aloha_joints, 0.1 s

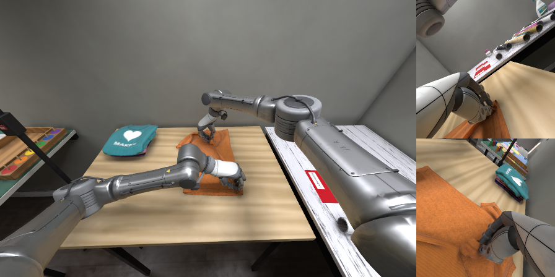R joints 86 23 -84 54 112 -64 -49, 754 -27 35, 0 -25 -97, 0 97 -25, 0, tips 18 45 133, 24 61 135, 6 62 135, -11 58 131. L joints 47 31 -62 121 61 -47 -3, 467 -119 29, 0 -33 -94, 0 94 -33, 0, tips 18 -46 133, 26 -60 135, 6 -58 134, -11 -55 132. Torso joints 631. Base. Camera 142 -2 559, 76 -2 -65, -3 -100 0
[0.828, 0.546, -1.090, 2.110, 1.061, -0.814, -0.051, 0.00, 0.018, -0.046, 0.133, 0.026, -0.060, 0.135, 0.006, -0.058, 0.134, -0.011, -0.055, 0.132, 1.503, 0.407, -1.468, 0.937, 1.957, -1.111, -0.858, 0.00, 0.018, 0.045, 0.133, 0.024, 0.061, 0.135, 0.006, 0.062, 0.135, -0.011, 0.058, 0.131, 0.631, 0.000, 0.000, 0.000]

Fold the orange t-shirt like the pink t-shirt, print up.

[0.823, 0.546, -1.091, 2.110, 1.054, -0.809, -0.056, 0.00, 0.019, -0.058, 0.128, 0.023, -0.051, 0.132, 0.006, -0.055, 0.133, -0.011, -0.056, 0.132, 1.501, 0.395, -1.474, 0.932, 1.945, -1.106, -0.852, 0.00, 0.019, 0.056, 0.129, 0.023, 0.053, 0.132, 0.006, 0.058, 0.133, -0.011, 0.057, 0.131, 0.631, 0.000, 0.000, 0.000]
